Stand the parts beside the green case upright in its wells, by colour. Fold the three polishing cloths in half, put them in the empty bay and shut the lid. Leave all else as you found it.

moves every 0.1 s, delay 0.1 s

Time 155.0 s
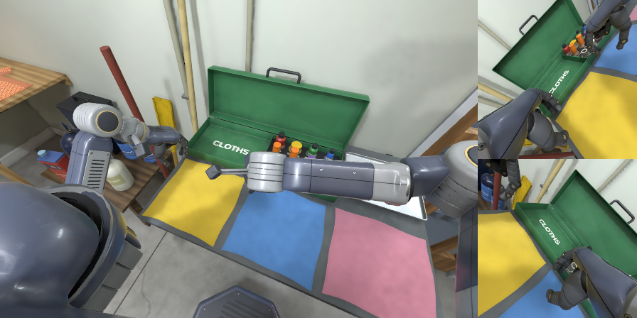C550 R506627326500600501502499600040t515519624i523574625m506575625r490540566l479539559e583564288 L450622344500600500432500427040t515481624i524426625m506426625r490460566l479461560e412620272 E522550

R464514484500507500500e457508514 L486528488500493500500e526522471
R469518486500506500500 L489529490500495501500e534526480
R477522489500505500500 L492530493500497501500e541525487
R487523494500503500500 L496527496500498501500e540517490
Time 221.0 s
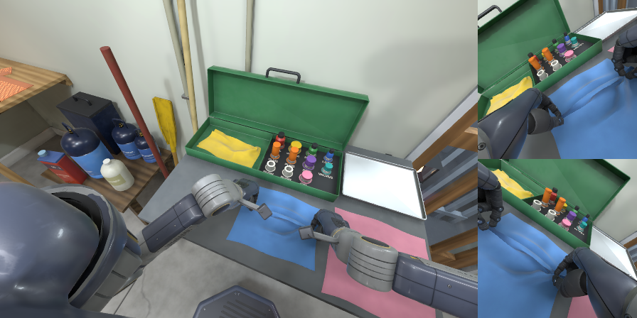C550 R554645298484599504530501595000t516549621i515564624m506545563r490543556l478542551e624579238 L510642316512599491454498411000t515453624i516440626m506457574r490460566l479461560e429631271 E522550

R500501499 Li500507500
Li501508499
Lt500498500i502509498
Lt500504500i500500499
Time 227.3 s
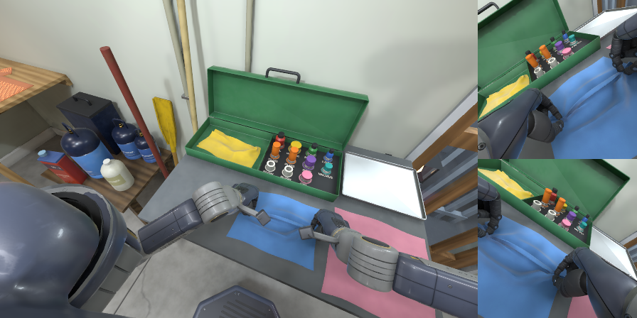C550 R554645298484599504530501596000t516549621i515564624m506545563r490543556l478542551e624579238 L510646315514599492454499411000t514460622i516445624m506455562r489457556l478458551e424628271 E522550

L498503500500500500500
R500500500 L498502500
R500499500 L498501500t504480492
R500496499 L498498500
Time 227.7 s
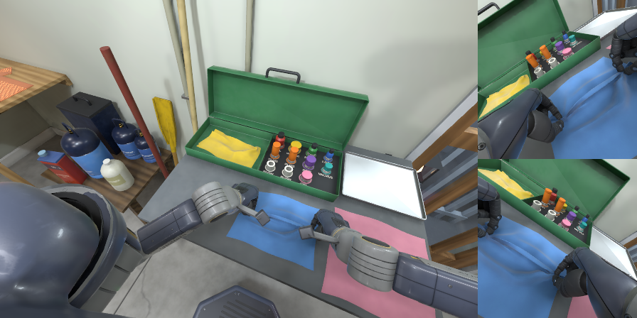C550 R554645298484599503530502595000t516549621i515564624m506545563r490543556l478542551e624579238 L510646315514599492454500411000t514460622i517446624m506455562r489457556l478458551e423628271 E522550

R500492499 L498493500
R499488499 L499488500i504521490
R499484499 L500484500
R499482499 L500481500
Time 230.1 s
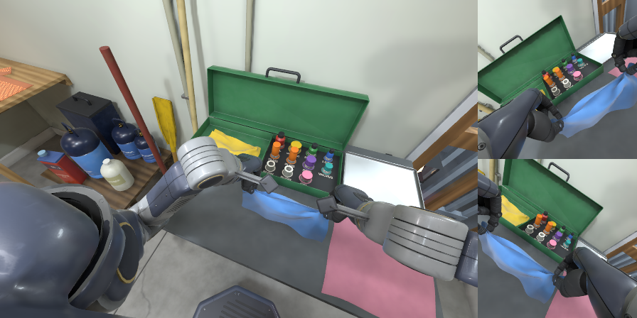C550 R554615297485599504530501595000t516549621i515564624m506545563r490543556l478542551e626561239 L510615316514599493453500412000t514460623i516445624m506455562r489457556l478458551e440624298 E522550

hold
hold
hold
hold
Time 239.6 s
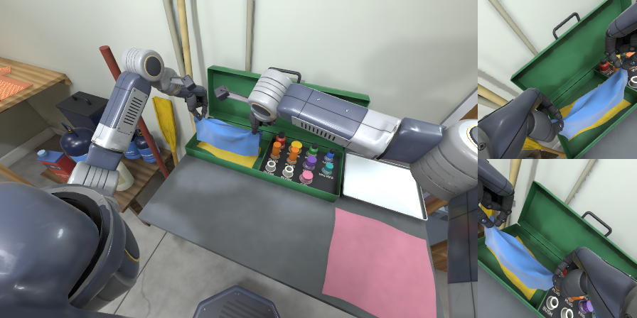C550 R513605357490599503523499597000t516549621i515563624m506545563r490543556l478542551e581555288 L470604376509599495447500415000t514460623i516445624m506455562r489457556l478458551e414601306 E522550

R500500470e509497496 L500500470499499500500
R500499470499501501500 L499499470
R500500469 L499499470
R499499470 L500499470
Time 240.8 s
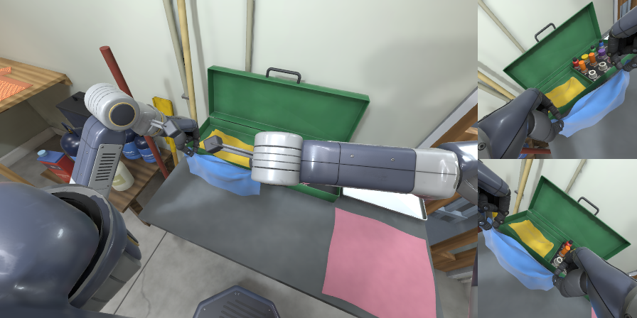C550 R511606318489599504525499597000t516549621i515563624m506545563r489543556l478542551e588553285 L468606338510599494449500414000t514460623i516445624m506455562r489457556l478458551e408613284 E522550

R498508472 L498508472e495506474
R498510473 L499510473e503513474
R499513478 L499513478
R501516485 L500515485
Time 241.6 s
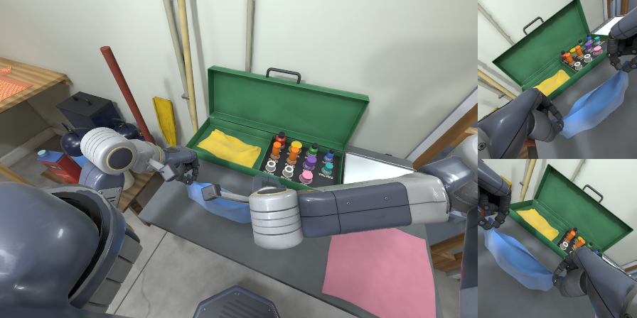C550 R511619307489599503525500597000t516549621i515563624m506545563r489543556l478542551e588560286 L468619326511599494449500414000t514460623i516445624m506455562r489457556l478458551e418625266 E522550

R509518519e510507495 L508518518e503502502
R509518519e509508495 L509517519501499500500e508503503
R509517519e507507496 L509517519
R509517519e507508496 L509517519e506502506
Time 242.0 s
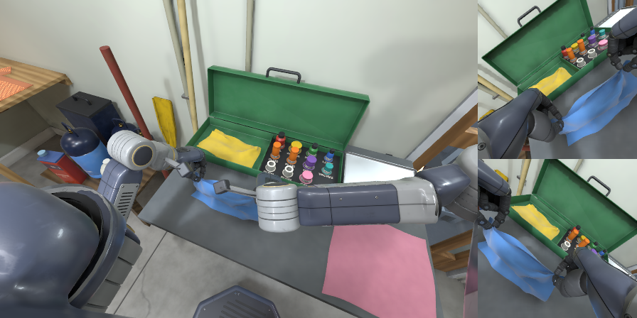C550 R515628316489599503525500597000t516549621i515563624m506545563r490543556l478542551e592563284 L472628335511599494449500414000t514460623i516445624m506455562r489457556l478458551e420627268 E522550

R509517519e506510496 L508517520
R509517519e504507497 L509517520
R509518519e505508497 L509518519
R509516520e502508498 L508516519
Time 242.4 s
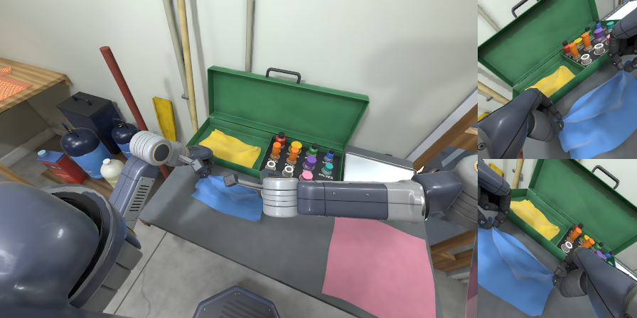C550 R519636325489599503525500597000t516549621i515563624m506545563r490543556l478542551e593567283 L476636345510599494449500414000t514460623i516445624m506455562r489457556l478458551e422627271 E522550

R508514516e503506498 L507513516
R506510512e501504499 L506510512
R504506507 L504507507
R503503503 L502503504
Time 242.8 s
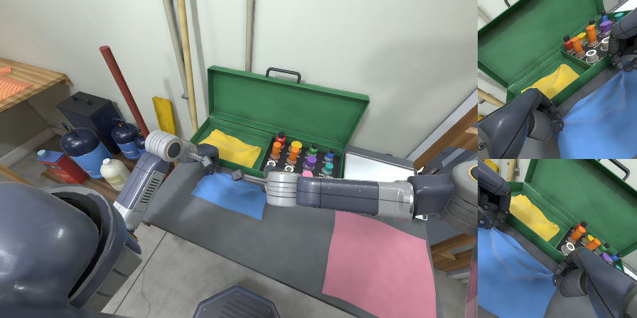C550 R522642332489599503525500597000t516549621i515563624m506545563r490543556l478542551e593569282 L479642351510599494449500414000t514460623i516445624m506455562r489457556l478458551e422626274 E522550

R502501501 L501501501
hold
R500500499
hold
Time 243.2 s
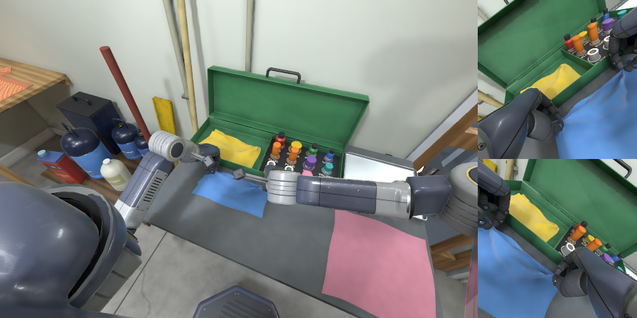C550 R522643333489599503525500597000t516549621i515563624m506545563r490543556l478542551e594569282 L479643352510599494449500414000t514460623i517445624m506455562r489457556l478458551e422626275 E522550

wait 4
R500499499
hold
hold
Rt502515493
Rt501506497i502486496m500500502r500499502l500499501 Lt502488495i502513494m500500502r500501502l500501501
Rt500490502i501497500m500499504r500499503l501499503 Lt501503500i500498499m500502506r500501504l501501503
Rt500478503i500504501m500499509r500498508l501497506 Lt501514502i499488501m500503508r501503507l501502507
Rt499477503i499507501m500499506r500499505l501498507 Lt501516502i499486502m500501508r500502508l501501505
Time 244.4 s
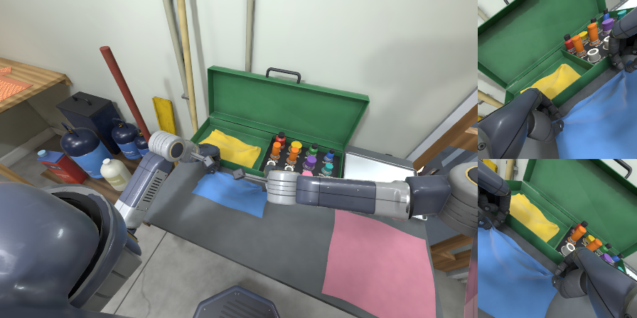C550 R522643333489599503525500597000t516540623i516562624m507544567r490541560l479540554e593570282 L479643352511599494449500414000t515463623i516442624m507457568r490459560l478460554e422626275 E522550

R500500499t499484502 Lr500501505
Rt500494501m500500502r500500502l500500502 Lt500505500m500499503r500500502l500500502
Rt500499500m500500502l500500501 Lt500501500m500500502r500500501
Rm500500502r500500502 Ll500500502
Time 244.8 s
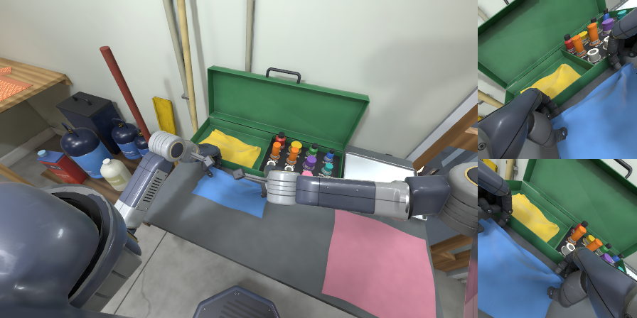C550 R522643333489599503525500597016t515525624i515569625m507543572r490541565l478539559e593570282 L479643352511599494449500414016t515475624i515431626m507457574r490460566l478461559e422626275 E522550

Rm500500502r500500502 Li500501499
Ri500499500m500500502
Rr500499501
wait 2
R501497499 L501497499
R501493499 L501493499i499499501
R501488500500501501500 L501488500
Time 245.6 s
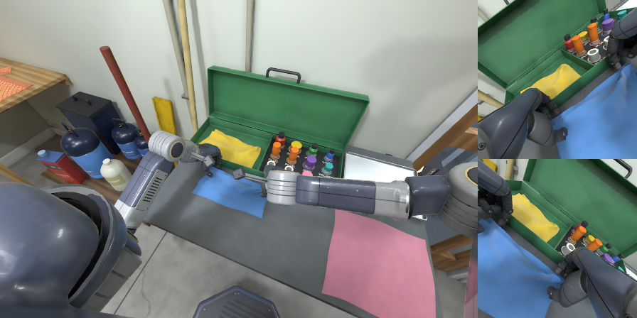C550 R522642333489599503525500597016t515525624i515568625m507543574r490540566l478539559e594569282 L479642352511599494449500414016t515475624i516432625m507457574r490460566l478461559e422626275 E522550

R500484499 L500483499
R499481496e502488500 L498481496499500500500
R498482493499500501500 L497482492498500500500
R495489485497501502500 L493490484497499501500
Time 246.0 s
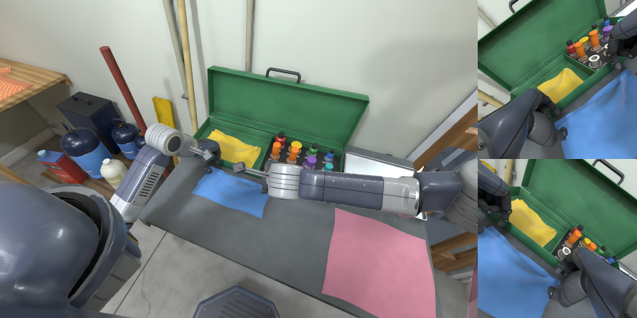C550 R522635332488599503526500597016t515525624i515568625m507543574r490540566l478539559e595565282 L479635352511599493449500414016t515475624i515431626m507457574r490460566l478461559e419623280 E522550

R492497478496502502500 L490497478496498501500
R489502474496502502500e496503502 L489502474496498501500e500505482
R489503473496501502500e494502503 L488503473496499501500
R489504473496501502500e497505502 L487504473495499502500
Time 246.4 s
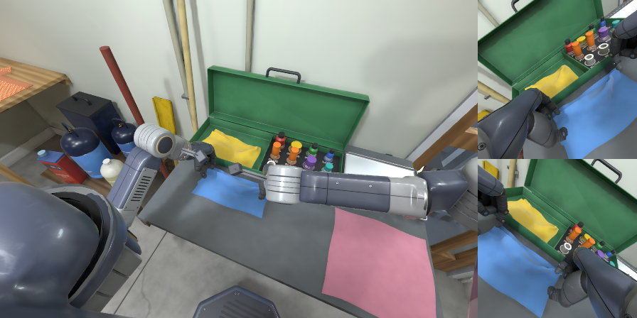C550 R518634323485599498528507596016t515525624i515568625m507543574r490540566l478539559e593566283 L474634342509599488452494413016t515475624i515431626m507457574r490460566l478461559e420625271 E522550

R489505473496502502500e494508503 L487505473495498502500
R491508476497502502500e496509502 L489508476495498501500
R493512481497501502500e496510501 L492511480496499501500
R496515488e496509501 L495514487
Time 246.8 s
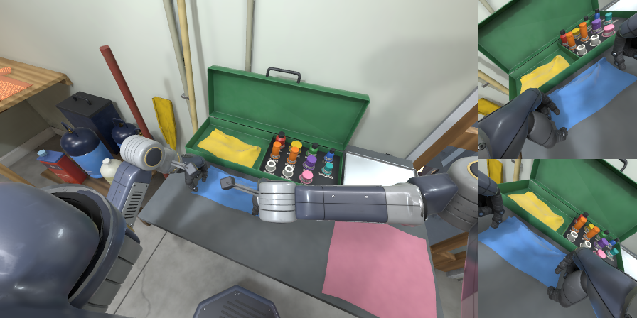C550 R513637312481598493530513595016t515525624i515568625m507543574r490540566l478539559e591570284 L469637331508598482454487412016t515475624i515431626m507457574r490460566l478461559e424629261 E522550

R498516493 L498515494e518509485
R499511497 L499511498e533512491
R500507498 L500507498e544514495
Le530508498
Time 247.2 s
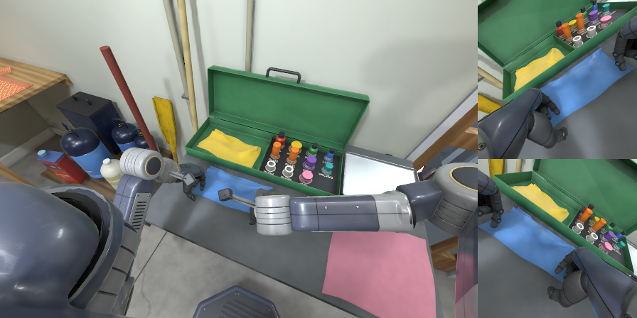C550 R512643310481598492530514594016t515525624i515568625m507543574r490540566l478539559e590573284 L467643329508598481454486412016t515475624i515431626m507457574r490460566l478461559e438634256 E522550

L501501498
hold
hold
hold
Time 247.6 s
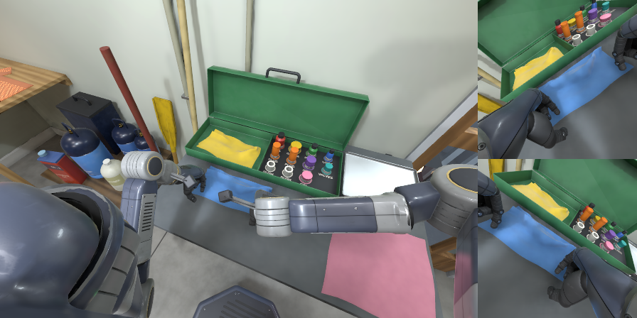C550 R512644310481598492530514594016t515525624i515568625m507543574r490540566l478539559e590573284 L467643329508598481454486412016t515475624i515431626m507457574r490460566l478461559e441635256 E522550

hold
hold
L500500499
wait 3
R500500499 L501500498
R500501499 L501501498
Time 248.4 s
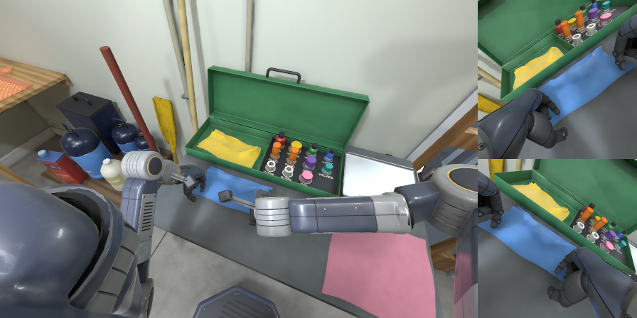C550 R512644310481598492530514594016t515525624i515568625m507543574r490540566l478539559e590573284 L467644329508598481454486412016t515475624i515431626m507457574r490460566l478461559e441635255 E522550

R500502499 L500501498
L500501498
R500501498 L500501498
R500502498 L500502499
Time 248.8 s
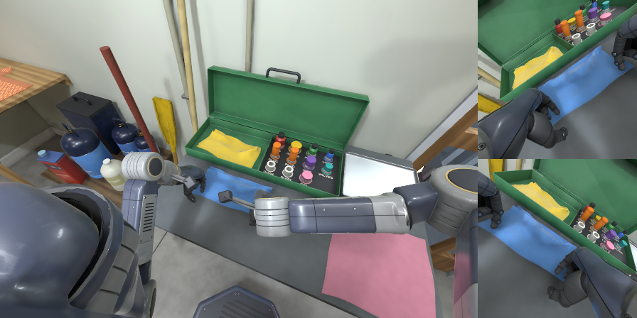C550 R512644310481598492530514594016t515525624i515568625m507543574r490540566l478539559e590573284 L467644329508598481454486412016t515475624i515431626m507457574r490460566l478461559e443635255 E522550

hold
R500502498 L500501498
hold
Li500501499
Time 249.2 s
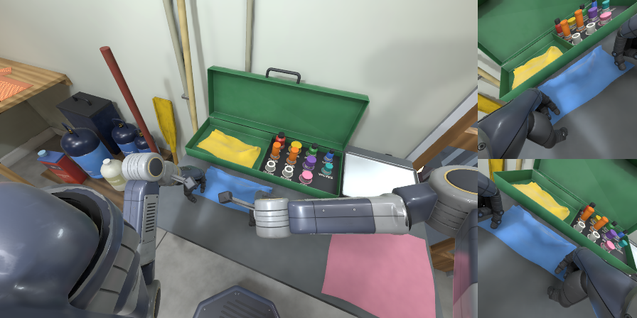C550 R512645310481598492530513594016t515525624i515568625m507543574r490540566l478539559e590574284 L467645329508598481454487412016t515475624i515431626m507457574r490460566l478461559e446636255 E522550

Ri500500501
hold
R499501496 L500501497
R498501493 L498501494
R497501491 L497500492
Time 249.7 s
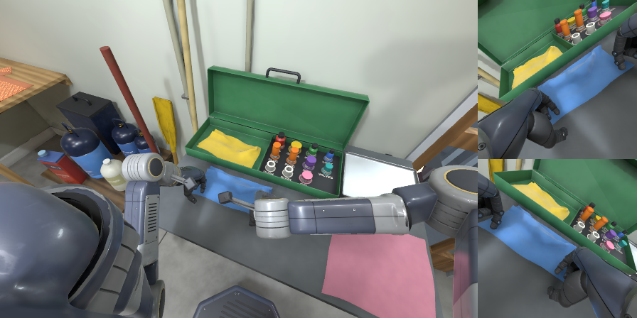C550 R512644309481598492530513594016t515525624i515569626m507543574r490540566l478539559e590574284 L467645328508598481454487412016t515475624i515431625m507457574r490460566l478461559e453636254 E522550

R496502490 L497500490
R496501490 L497500490i501503500
R496500490i500498499 L497500491
R496500490 L497500491
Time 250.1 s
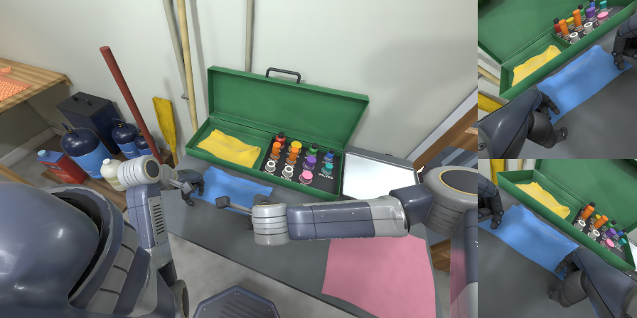C550 R510644306481598492530513594017t515525624i515570626m507543574r490540566l478539559e588575284 L466645325508598481454486412016t515475624i515431625m507457574r490460566l478461559e464636253 E522550

R497500491 L497500491i500503500
R497500492 L497500491
R497501492i500501500 L497500492
R496502492 L497500492
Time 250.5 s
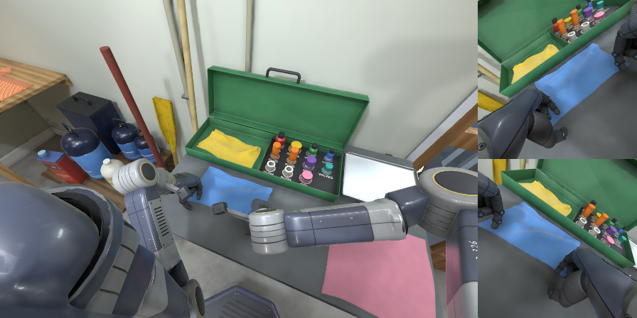C550 R509645302481598492530514594015t515525624i515567625m507543574r490540566l478539559e587576285 L465645322508598481454486412016t515475624i515432625m507457574r490460566l478461559e471635253 E522550

R496502492 L496500491
R496502490 L497500491
R496502489 L497500492
R497502491i500496500 L497500493
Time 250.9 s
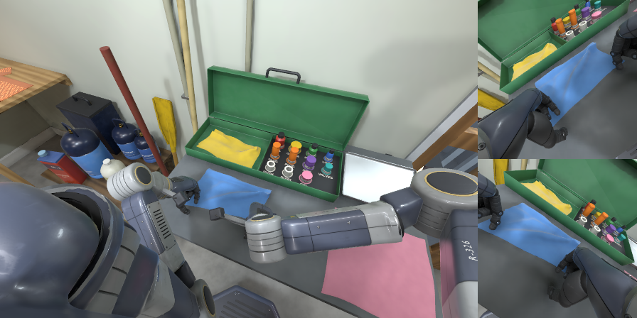C550 R507645300481598493530513594018t515525624i515572625m507543574r490540566l478539559e585577285 L463645318508598481454486412016t515475624i515433625m507457574r490460566l478461559e476634252 E522550

Ri500495500 Li499500500
L500500498
Ri501493499
hold
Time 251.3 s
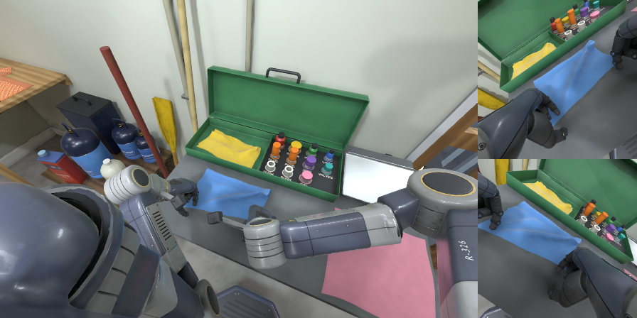C550 R507645299481598493530513594017t515525624i515571626m507543574r490540566l478539559e585578286 L463645317508598481454486412016t515475624i515432625m507457574r490460566l478461559e477633252 E522550

R500499498500500500500i501493499
R499498498499500500500
R499496500i500501500
R499492501499500501500i499503500
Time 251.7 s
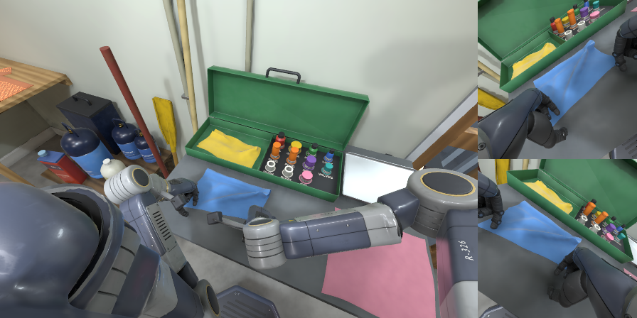C550 R507644298481598492530514594014t515525624i516565625m507543574r490540566l478539559e585577286 L463645317508598481454486412016t515475624i515432625m507457574r490460566l478461559e477633252 E522550

R501490505
R503492510499500500500 Li500499500
R504495515
R504498518e507495498
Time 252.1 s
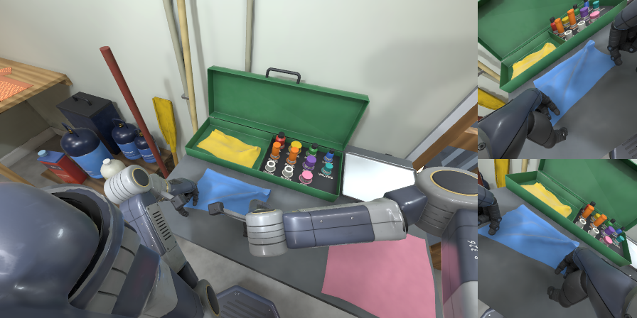C550 R508641303481598490530515594016t515525624i515568625m507543574r490540566l478539559e587576285 L463645317507598481454486412016t515475624i515432625m507457574r490460566l478461559e477633252 E522550

R504502515e504495499
R503506508
R501507502
R500505500
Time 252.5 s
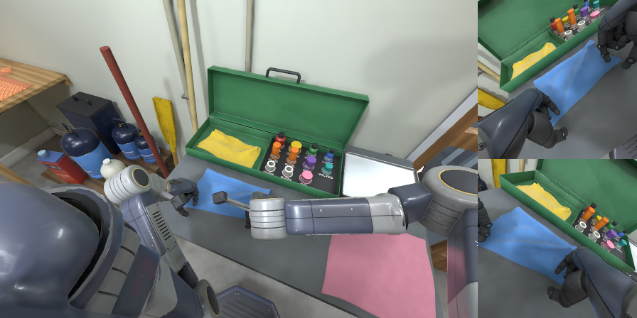C550 R509643307481598490530515594016t515525624i515568625m507543574r490540566l478539559e588575285 L463645317508598481454486412016t515475624i515432625m507457574r490460566l478461559e477633252 E522550

R500503499 Li500499500
R500501499
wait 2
R500500499
R500501499
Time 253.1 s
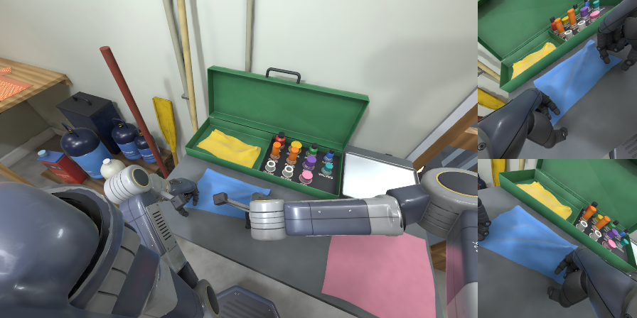C550 R509644307481598490530515594016t515525624i515568625m507543574r490540566l478539559e588576284 L463645317507598481454486412016t515475624i515432625m507457574r490460566l478461559e477633252 E522550

hold
R500501498
R500501498
R499501499
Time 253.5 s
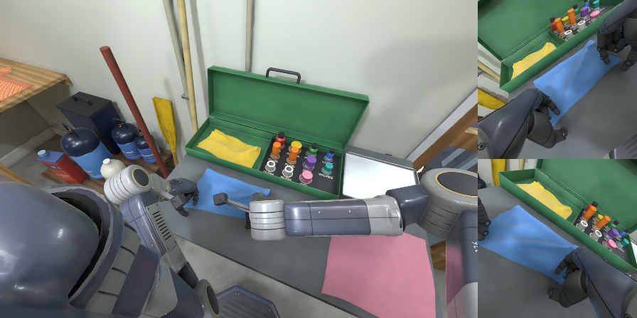C550 R509644307481598490530515594016t515525624i515568625m507543574r490540566l478539559e588576284 L463645317507598481454486412016t515475624i515432625m507457574r490460566l478461559e477633252 E522550

R499502499
hold
R500502498
Ri500501501
R500501498
